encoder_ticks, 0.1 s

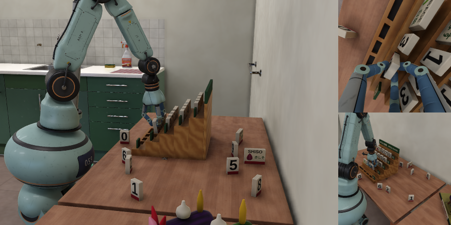R joints -32 11 135 -6 19 37, 294 206 928, 10 11 -99, 99 0 10, 18, tips 0 -22 146, 12 7 146, -13 7 146. Torso joints 275. Base. Camera 613 -1229 1333, -18 96 -24, 98 18 0
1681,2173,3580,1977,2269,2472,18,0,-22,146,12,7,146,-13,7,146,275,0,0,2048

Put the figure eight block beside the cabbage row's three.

1667,2207,3534,1946,2331,2519,3,0,-16,144,9,5,144,-8,2,143,275,0,0,2048
